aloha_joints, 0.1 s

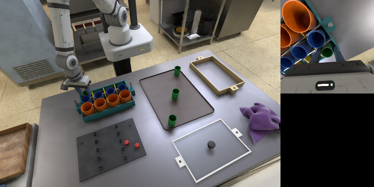R joints 44 36 120 0 24 -15, 383 -312 60, 0 0 -100, -49 -87 0, 44. Torso joints 493. Base. Camera 990 -162 649, -62 17 -76, 35 93 -7
[0.770, 0.623, 2.102, 0.005, 0.416, -0.256, 0.40, 0.493, 0.000, 0.000, 0.000]

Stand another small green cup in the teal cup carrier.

[0.752, 0.555, 2.102, 0.004, 0.483, -0.237, 0.40, 0.493, 0.000, 0.000, 0.000]
